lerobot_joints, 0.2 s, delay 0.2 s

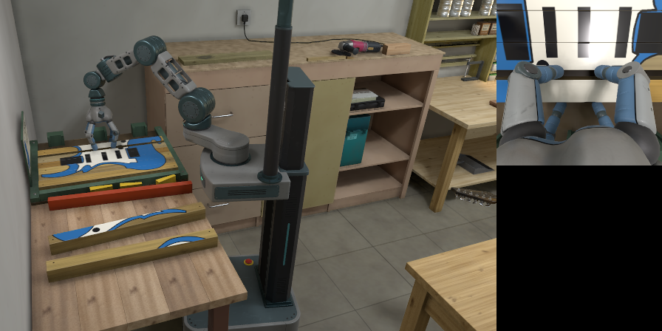R joints 43 -14 39 89 -23 60 21, 560 -232 884, -6 26 -96, 85 -50 -19, 81, tips 0 -49 157, 49 0 157, 0 51 157, -50 0 157. Torso joints 590. Base. Camera 285 1530 1770, -17 -86 -49, -99 16 6
{"j1.pos": 42.9, "j2.pos": -13.9, "j3.pos": 39.1, "j4.pos": 89.4, "j5.pos": -22.7, "j6.pos": 60.0, "j7.pos": 21.5, "grip.pos": 50, "thumb_x.pos": 0.0, "thumb_y.pos": -49.4, "thumb_z.pos": 156.8, "index_x.pos": 49.1, "index_y.pos": 0.0, "index_z.pos": 157.0, "middle_x.pos": 0.0, "middle_y.pos": 50.5, "middle_z.pos": 157.2, "ring_x.pos": -50.4, "ring_y.pos": 0.0, "ring_z.pos": 157.1, "t1.pos": 590.2, "forward.pos": 0.0, "left.pos": 0.0, "turn_left.pos": 0.0}

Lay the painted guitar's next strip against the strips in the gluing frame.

{"j1.pos": 42.5, "j2.pos": -14.0, "j3.pos": 37.7, "j4.pos": 92.4, "j5.pos": -24.8, "j6.pos": 58.6, "j7.pos": 23.4, "grip.pos": 49, "thumb_x.pos": 0.0, "thumb_y.pos": -49.4, "thumb_z.pos": 157.7, "index_x.pos": 49.7, "index_y.pos": 0.0, "index_z.pos": 156.7, "middle_x.pos": 0.0, "middle_y.pos": 49.5, "middle_z.pos": 157.1, "ring_x.pos": -48.3, "ring_y.pos": 0.0, "ring_z.pos": 157.6, "t1.pos": 590.2, "forward.pos": -0.1, "left.pos": 0.0, "turn_left.pos": 0.0}
